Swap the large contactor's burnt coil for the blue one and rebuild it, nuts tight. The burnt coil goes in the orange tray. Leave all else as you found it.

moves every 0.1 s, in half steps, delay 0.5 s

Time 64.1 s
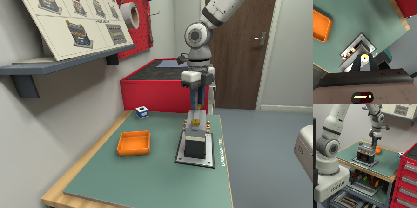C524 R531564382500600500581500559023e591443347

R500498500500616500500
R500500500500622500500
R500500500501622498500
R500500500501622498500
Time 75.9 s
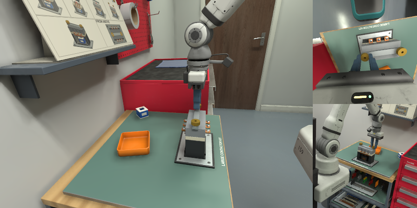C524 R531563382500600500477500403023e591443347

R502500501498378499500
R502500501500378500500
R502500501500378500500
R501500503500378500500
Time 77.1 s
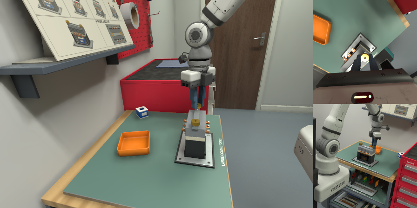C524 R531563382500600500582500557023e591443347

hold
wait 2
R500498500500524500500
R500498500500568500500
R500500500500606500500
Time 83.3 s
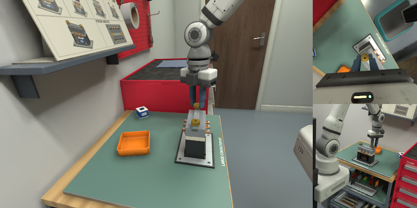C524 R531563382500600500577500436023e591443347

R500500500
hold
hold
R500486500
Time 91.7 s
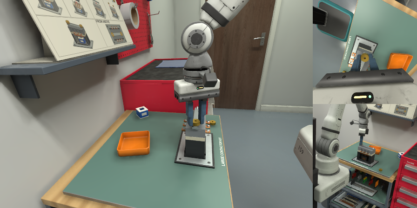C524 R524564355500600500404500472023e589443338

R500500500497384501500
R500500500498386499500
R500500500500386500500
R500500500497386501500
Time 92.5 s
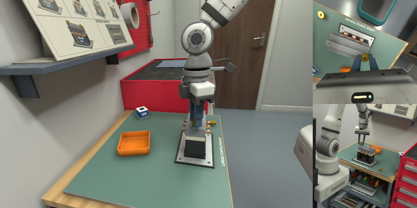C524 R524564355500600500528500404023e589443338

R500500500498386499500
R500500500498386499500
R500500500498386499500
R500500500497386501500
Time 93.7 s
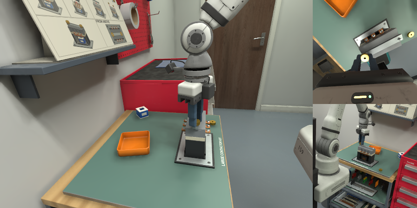C524 R524564355500600500563500577023e589443338

hold
hold
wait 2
R500500500500524500500
R500500500500570500500
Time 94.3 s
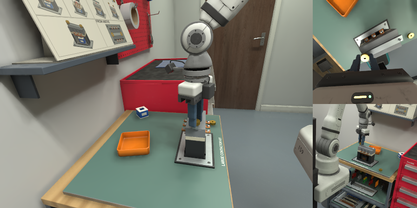C524 R524564355500600500563500578031e589443338

R500500500500606500500
R500498500500620500500
R500498500503622499500
R500500500503622499500
R500500500501622498500
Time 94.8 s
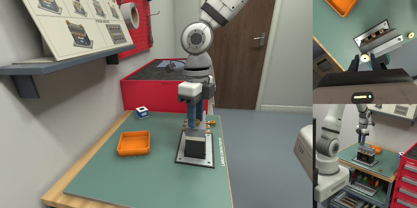C524 R524564355500600500567500575034e589443338

R500500500500622500500
R500500500500622500500
R500500500500622500500
R500500500500622500500
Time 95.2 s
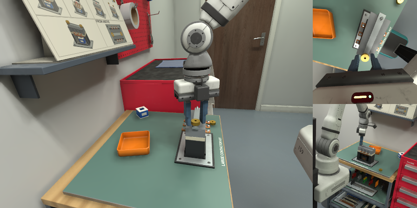C524 R524564355500600500600500507034e590443338

R500500500501622498500
R501500498501622498500
R500500500501622498500
R500498500502622501500
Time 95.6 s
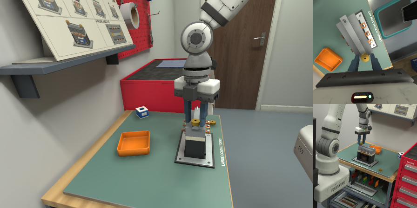C524 R524564355500600500572500431034e589443338

R500498500502622501500
R500500500500620500500
R502500501500620500500
R500500500500622500500
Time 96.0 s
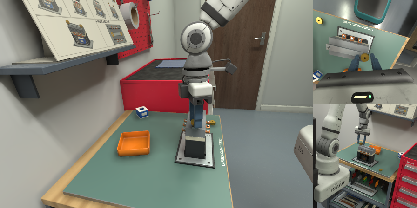C524 R524564355500600500497500400034e589443338

R501498498501622498500
R500500500501622498500
R499500502500622500500
R500500500502622501500
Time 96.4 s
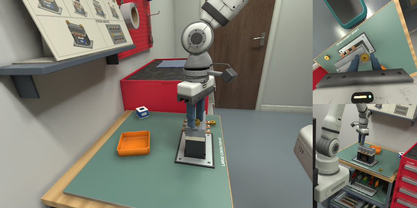C524 R524564355500600500424500435034e590443338

R501500498502622501500
R500500500501622498500
R500500500500622500500
R500498500500598500479
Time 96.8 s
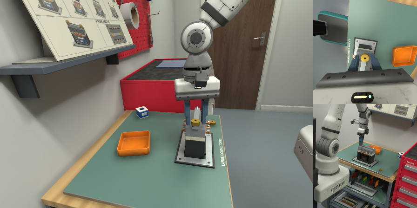C524 R524564355501600500401501513034e589443338

R501500498500552500500
R500500500500516500500
hold
hold
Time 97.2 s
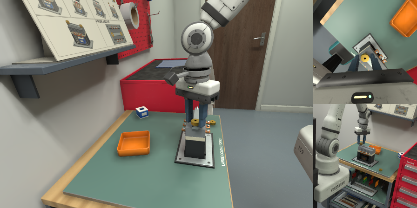C524 R524564355500600500443500582034e589443338

hold
R500500500500474500500
R500500500500430500500
R500500500500394500500
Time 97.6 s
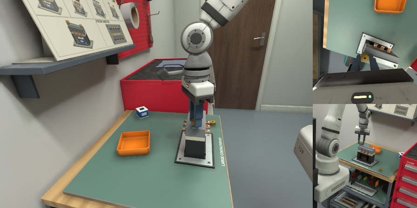C524 R524564355500600500484500599024e589443338

R500500500500380500500
R500500500499378502500
R500500500499378502500
R500500500497378501500
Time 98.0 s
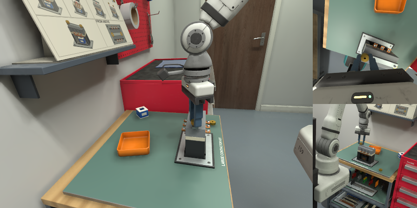C524 R524564355500600500479500598023e589443338

R500500500498378499500
R500500500498378499500
R500500500500378500500
R499500502497378501500
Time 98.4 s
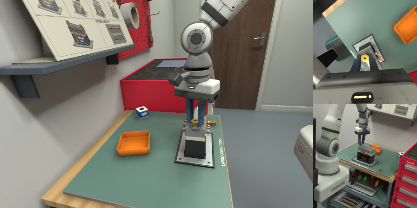C524 R524564355500600500417500556023e589443338

R499500502497378501500
R499500502499378502500
R499500502499378502500
R500500500499378502500
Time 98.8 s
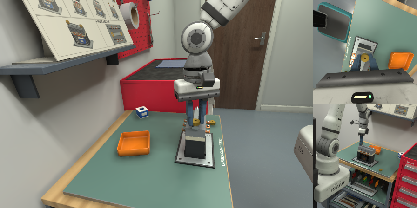C524 R524564355500600500403500476023e590443338

R500500500499378502500
R500500500499378502500
R500500500498378499500
R498500499498378499500
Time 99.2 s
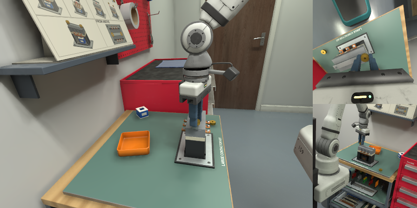C524 R524564355500600500453500412023e590443338

R498500499498378499500
R498500499497378501500
R500500500497378501500
R500500500497378501500
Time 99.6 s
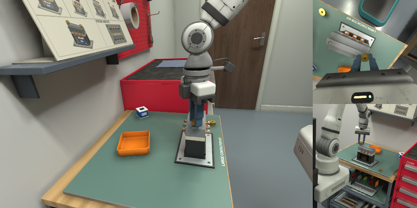C524 R524564355500600500534500406023e590442338

R500500500498378499500
R500500500498378499500
R500500500500378500500
R500500500500402500500
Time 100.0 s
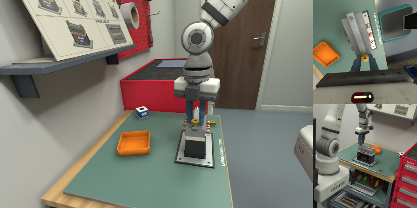C524 R524564355500600501592500462023e590443338

R500500500500448500500
R500500500500484500500
hold
hold
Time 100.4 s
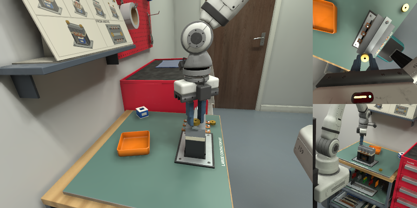C524 R524564355500600500590500543023e590443338

hold
R500500500500500500511
hold
hold
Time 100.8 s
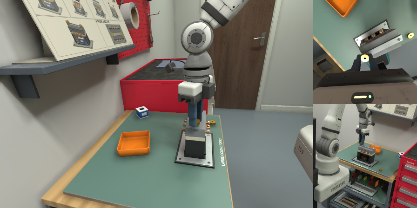C524 R524564355500600501563500577023e590443338

hold
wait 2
R500500500500526500500
R500500500500570500500
R500498500500606500500
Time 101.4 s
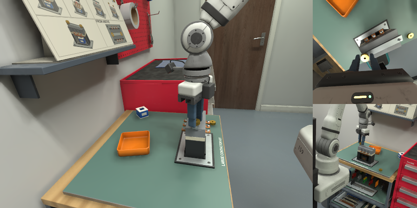C524 R524564355500600501563500578034e590443338

R500498500500618500500
R500500500500622500500
R500500500500622500500
R500500500501622498500
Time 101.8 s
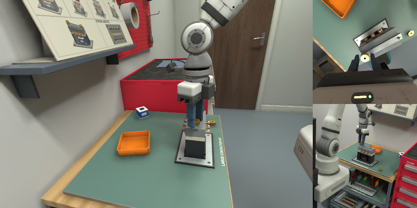C524 R524564355500600500571500570034e590443338

R500498500501622498500
R500500500501622498500
R500500500502622501500
R500500500502622501500
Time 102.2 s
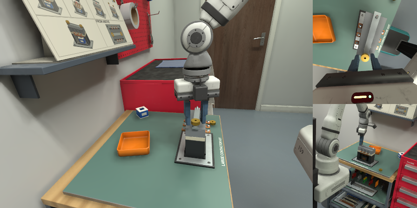C524 R524564355500600500600500497034e590443338

R501500498500622500500
R501500498501622498500
R502500501501622498500
R500500500500622500500
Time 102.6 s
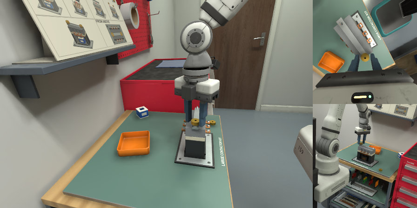C524 R524564355500600500564500424034e590443338

R500500500500622500500
R500498500500622500500
R500498500501620498500
R500500500500622500500
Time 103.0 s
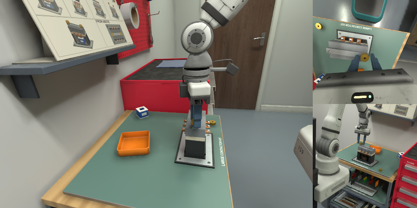C524 R524564355500600500486500401034e590443338

R500500500502622501500
R500500500502622501500
R500498500501620498500
R500500500500622500500
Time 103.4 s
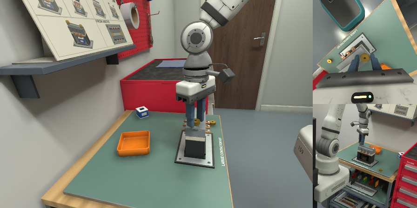C524 R524564355500600500417500444034e590443338

R500500500500622500500
R500500500500622500500
R500500500501622498500
R500500500501598498479
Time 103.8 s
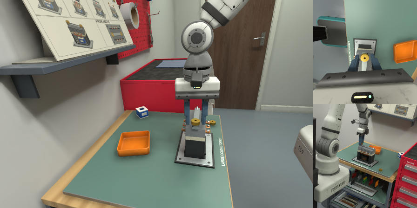C524 R524564355500600500403500523034e590442338

R500500500500552500500
hold
hold
hold
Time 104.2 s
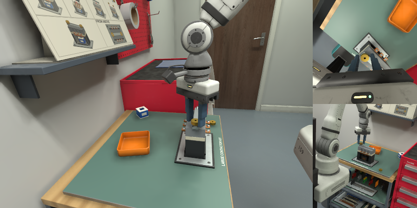C524 R524564355500600500452500588034e590443338

hold
R500500500500476500500
R500500500500432500500
R500500500500394500500
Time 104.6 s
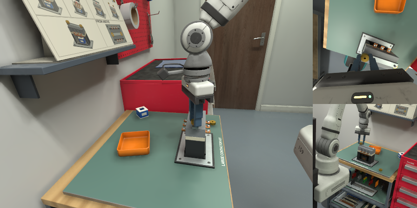C524 R524564355500600499484501599023e590443338

R500500500500380500500
R500500500499378502500
R500500500499378502500
R500500500499378502500
R500500500500378500500
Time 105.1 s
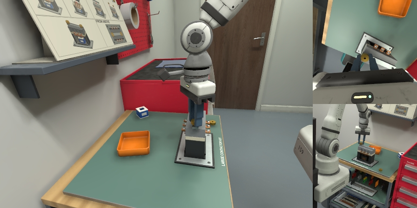C524 R524564355500600500465500594023e590443338

R499500502500378500500
R499500502498378499500
R499500502498378499500
R499500502497378501500
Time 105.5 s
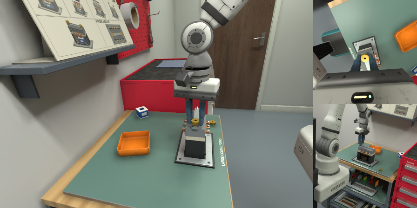C524 R524564355500600500407500538023e590443338

R499500502499378502500
R499500502499378502500
R499500502499378502500
R499500502499378502500
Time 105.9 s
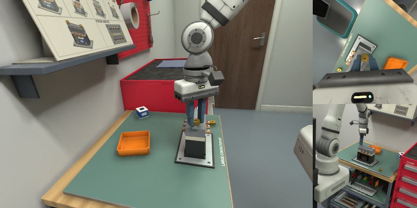C524 R524564355500600500410500457023e590443338

R498500499499378502500
R498500499497378501500
R498500499497378501500
R498500499497378501500
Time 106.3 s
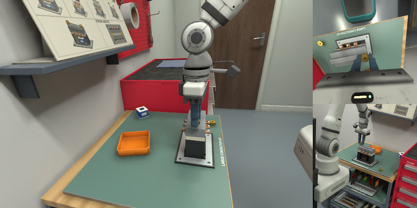C524 R524564355500600500472500404023e590442338

R498500499498378499500
R498500499498378499500
R498500499497378501500
R500500500497378501500
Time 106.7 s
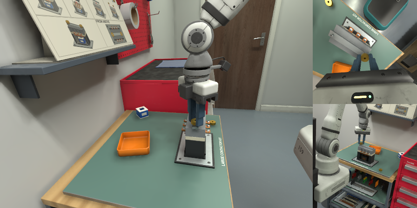C524 R524564355500600500552500415023e590442338

R500500500497378501500
R500500500500378500500
R500500500500402500500
R500500500500448500500
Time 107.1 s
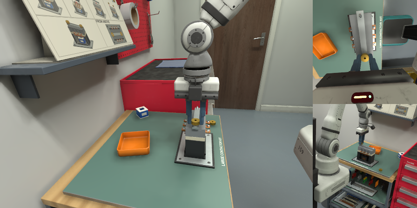C524 R524564355500600500598500482023e590442338

R500500500500484500500
hold
hold
hold
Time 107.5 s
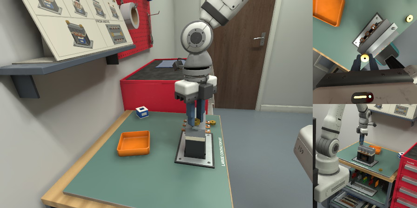C524 R524564355500600500579500561023e590442338

R500500500500500500511
hold
hold
hold
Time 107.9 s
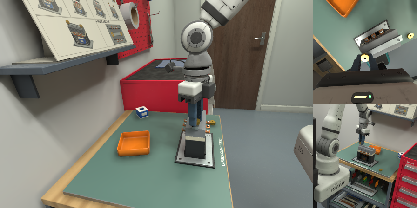C524 R524564355500600500563500578023e590442338

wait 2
R500498500500524500500
R500498500500570500500
R500500500500606500500
R500500500500620500500
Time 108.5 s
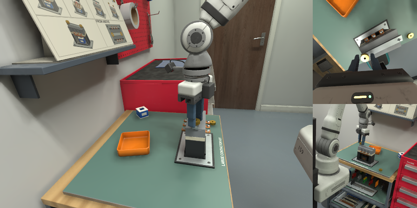C524 R524564355500600500563500578034e590443338

R500500500500622500500
R500500500501622498500
R501500498501622498500
R500500500503622499500
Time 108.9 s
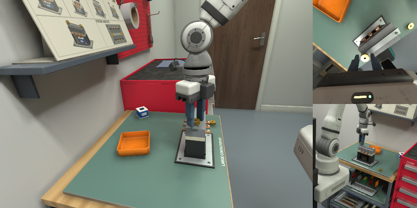C524 R524563355500600500583500556034e590442338

R500500500502622501500
R500500500500622500500
R500500500500622500500
R500498500501622498500
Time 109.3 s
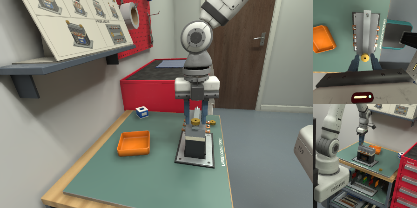C524 R524564355500600500597500476034e590442338

R500498500501622498500
R500500500500622500500
R502500501500622500500
R503500499500622500500
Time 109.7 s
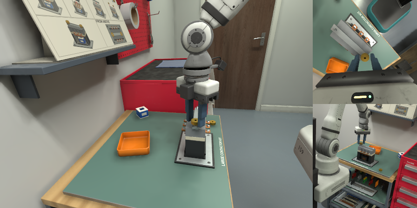C524 R524564355500600500547500412034e590442338

R500500500501622498500
R500500500501622498500
R500500500503620499500
R500498500502620501500
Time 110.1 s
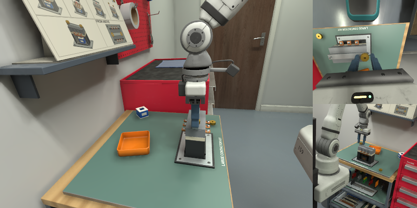C524 R523564355500600500466500406034e590443338

R500500500502622501500
R500500500500622500500
R500500500500622500500
R500498500500622500500
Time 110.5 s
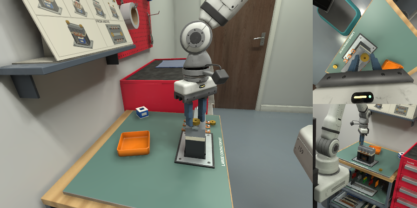C524 R524564355501600500407500462034e589443338

R500500500500622500500
R500500500501622498500
R500500500501596498479
R500500500502552501500
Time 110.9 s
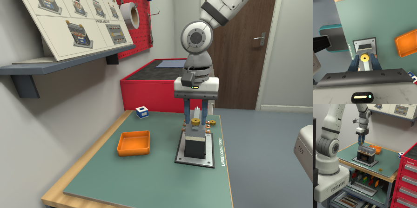C524 R524564355500600500410500543034e590442338

hold
R501498498500502500500
R500498500
hold
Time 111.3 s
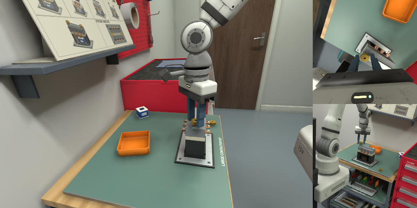C524 R524564355500600500471500596034e590443338

R500498500500474500500
R500498500500430500500
R500498500500394500500
R500498500499380502500
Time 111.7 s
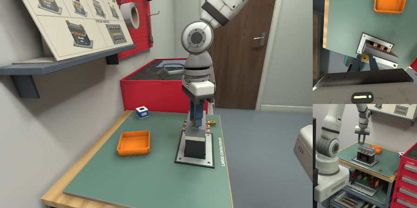C524 R524564355500600500484500599023e590442338

R500498500497378501500
R500498500498378499500
R500498500498378499500
R500498500498378499500
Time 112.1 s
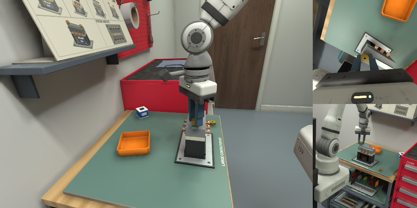C524 R524564355500600500456500590023e590442338

R500498500498378499500
R500498500498378499500
R500498500498378499500
R500498500498378499500
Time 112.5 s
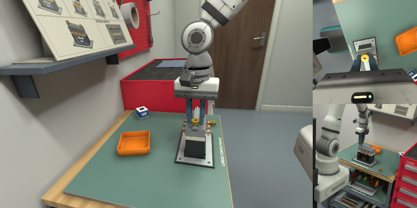C524 R524564355500600500404500528023e590442338

R500498500497378501500
R500498500497378501500
R500498500500378500500
R500498500500378500500
